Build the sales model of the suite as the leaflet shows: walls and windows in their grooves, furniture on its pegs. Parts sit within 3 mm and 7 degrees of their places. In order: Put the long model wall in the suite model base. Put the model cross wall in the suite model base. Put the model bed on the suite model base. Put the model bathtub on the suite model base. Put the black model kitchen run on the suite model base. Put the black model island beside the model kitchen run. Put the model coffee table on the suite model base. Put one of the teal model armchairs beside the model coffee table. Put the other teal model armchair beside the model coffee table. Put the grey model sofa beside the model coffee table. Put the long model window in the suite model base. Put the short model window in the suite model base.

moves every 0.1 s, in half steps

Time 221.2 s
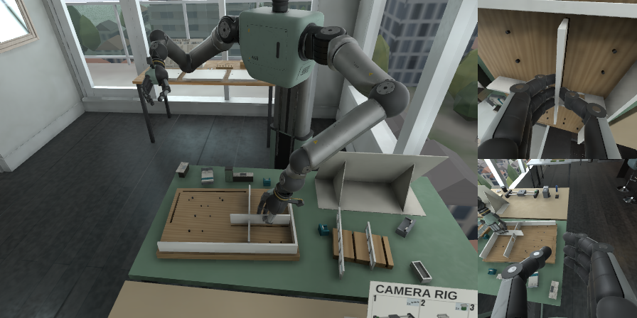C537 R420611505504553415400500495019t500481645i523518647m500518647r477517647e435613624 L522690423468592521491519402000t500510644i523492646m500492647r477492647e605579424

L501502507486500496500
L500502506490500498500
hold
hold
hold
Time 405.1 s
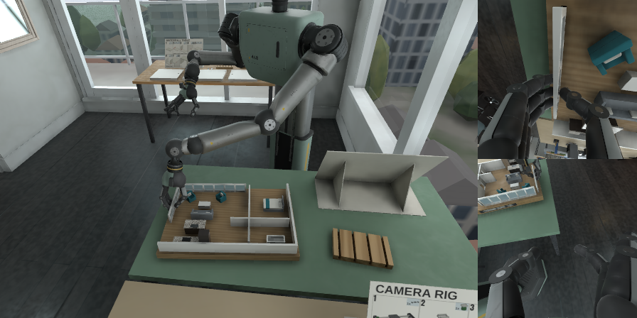C537 R433660568485571431402501522056t500463645i523598633m500536647r477600632e506619655 L432696446484594470599514492008t500514644i523488646m500488646r477488647e530627481

Lt500508501
Lt500503501r500496500
Lm500498500
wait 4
L503496500
L503490500
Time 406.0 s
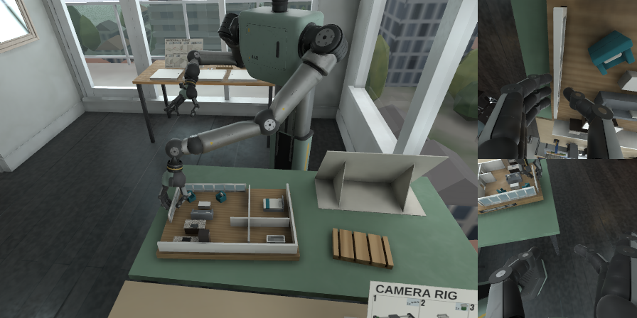C537 R434660568485571431402501522056t500463645i523598633m500536647r477600632e506619655 L432695446484594470599514492019t500519645i523483646m500483647r477483647e529627481

L503484500
L503478500
L503472500
L503472500
L504478499
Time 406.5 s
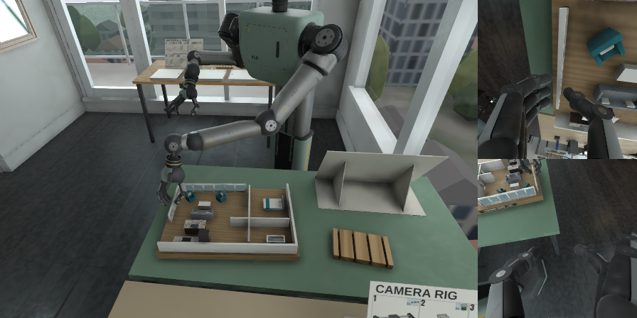C537 R434660568485571431402501522056t500463645i523598633m500536647r477600632e506619655 L432690446484594470599514492019t500519645i523483646m500483647r477483647e530627480

hold
L503496500
hold
hold
L503482500t500502500i500498500m500498500r500498500
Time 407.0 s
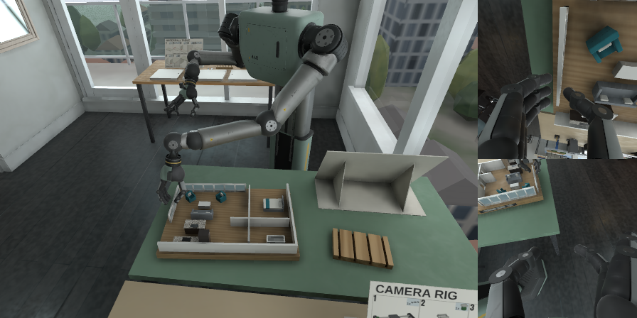C537 R433660568485571431402501522056t500463645i523598633m500536647r477600632e506619655 L432688446484594470599514492019t500519645i523483646m500483647r477483647e531627480

L503466500t500506500i500495500m500495500r500495500
L506448497t500509500i500491500m500491500r500491500
L510434493504500499500t500511500i500489500m500489500r500489500
L525426477512502495500t500512500i500488500m500488500r500488500
L542428462518502490500t500513500i500488500m500488500r500488500
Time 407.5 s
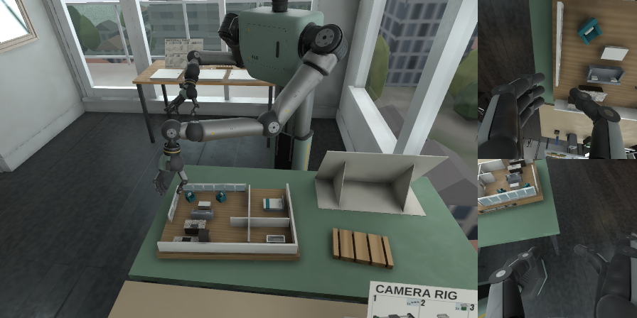C537 R433660569485571431402501522056t500463645i523598633m500536647r477600632e506619655 L436672442486596475599512491044t500531645i523470646m500470647r477470647e532628479

L555444448522502486500t500511500i500490500m500491500r500491500
L561458442526502484500t500507500i500494500m500494500r500494500
L558476448525502486500
L549486456521500487500
L537494469513500491500
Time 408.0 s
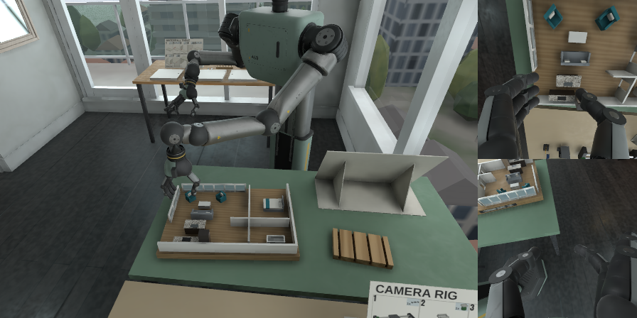C537 R434660568485571431402501522056t500463645i523598633m500536647r477600632e506619655 L450664429498600496600502491059t500539645i523462646m500462647r477462647e530624475

L524496481509500495500
L513498491
hold
hold
hold
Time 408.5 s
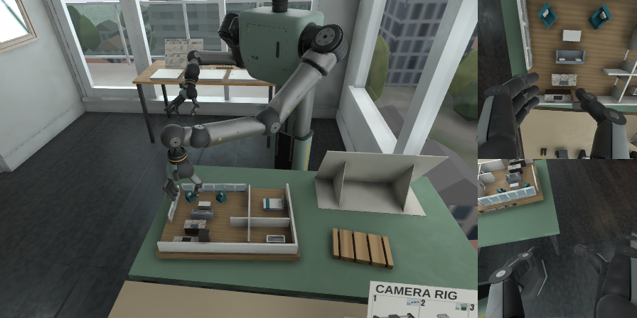C537 R433660569485571431402501522056t500463645i523598633m500536647r477600632e506619655 L452664427500600498600500491059t500539645i523462646m500462647r477462647e529623474

hold
hold
hold
hold
hold
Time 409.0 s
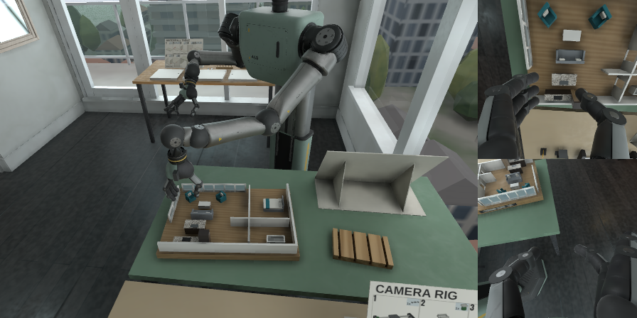C537 R434660568485571431402501522056t500463645i523598633m500536647r477600632e506619655 L452664427500600498600500491059t500539645i523462646m500462647r477462647e529623474

done
